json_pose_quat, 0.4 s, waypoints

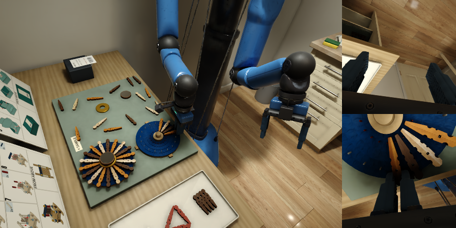R 390 135 43, 0 0 -100, -49 -87 0, 11. L 325 461 201, 29 29 -91, -4 96 29, 94. Base. Camera 873 402 693, -59 -38 -72, -61 79 8
{"right": {"position": [0.390, 0.135, 0.043], "rotation": [0.001, -0.967, 0.256, -0.002], "gripper": 0.011}, "left": {"position": [0.325, 0.461, 0.201], "rotation": [0.146, 0.001, 0.978, 0.147], "gripper": 0.094}, "base": [0.000, 0.000, 0.000]}

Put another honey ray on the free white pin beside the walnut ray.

{"right": {"position": [0.390, 0.134, 0.043], "gripper": 0.026}}
